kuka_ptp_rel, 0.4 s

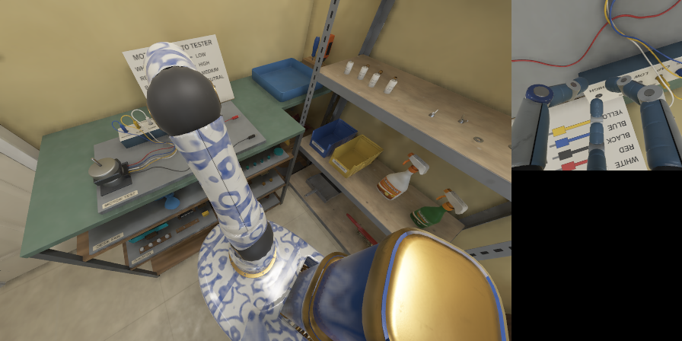R joints 7 17 -22 91 22 52 -61, 575 -188 120, 43 -1 -91, 83 40 39, 25, tips 0 -21 147, 18 10 147, -18 10 147. Torso joints 387. Camera -18 91 552, 34 -48 -81, -82 -58 0

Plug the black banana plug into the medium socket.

PTP_REL {A1 -1.28, A2 -0.83, A3 -2.02, A4 -0.24, A5 -12.24, A6 6.95, A7 -3.59}
